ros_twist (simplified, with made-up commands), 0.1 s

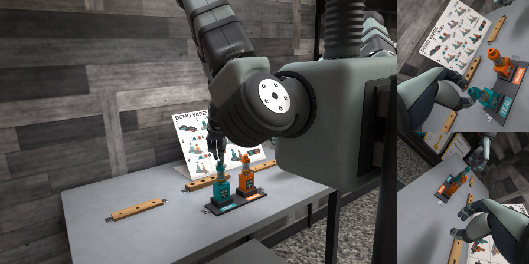R 414 -249 158, 0 0 -100, 26 96 0, 28, tips 13 19 104, 20 60 105, 5 60 105, -9 34 55. L 397 53 169, 0 -2 -100, -93 36 -1, 28, tips 12 -19 104, 20 -59 105, 6 -60 105, -8 -34 56. Base. Camera -230 507 451, 83 -50 -24, -53 -84 -7

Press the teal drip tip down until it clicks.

right_twist: {linear: {x: -0.003, y: 0.001, z: 0.002}, angular: {x: 0.00, y: 0.00, z: 0.00}}
right_gripper: {position: 0.028}
right_thumb: {thumb_x: 0.000, thumb_y: 0.000, thumb_z: 0.000}
right_index: {index_x: 0.000, index_y: 0.000, index_z: 0.000}
right_middle: {middle_x: 0.000, middle_y: 0.000, middle_z: 0.000}
right_ring: {ring_x: 0.000, ring_y: 0.000, ring_z: 0.000}
left_twist: {linear: {x: -0.054, y: 0.045, z: -0.002}, angular: {x: 0.10, y: 0.04, z: 0.00}}
left_gripper: {position: 0.028}
left_thumb: {thumb_x: 0.000, thumb_y: 0.000, thumb_z: 0.000}
left_index: {index_x: 0.000, index_y: 0.000, index_z: 0.000}
left_middle: {middle_x: 0.000, middle_y: 0.000, middle_z: 0.000}
left_ring: {ring_x: 0.000, ring_y: 0.000, ring_z: 0.000}
cmd_vel: {linear: {x: 0.000, y: 0.000}, angular: {z: 0.00}}
